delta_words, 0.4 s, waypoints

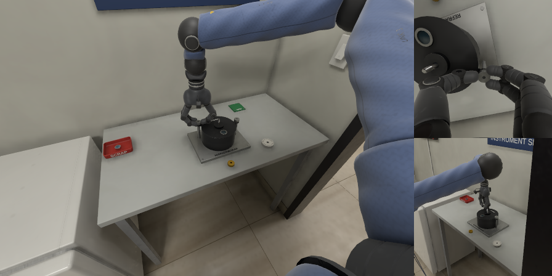R -39 466 601, 1 100 0, -100 1 -5, 12, tips 0 -19 158, 15 15 159, -15 16 159. Base. Head -13 43. Camera 569, 0 68 73, 100 0 0

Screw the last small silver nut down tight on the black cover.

R left 2 away 1 cw 44 close 12t500507497i500495498m500493497 B500501500
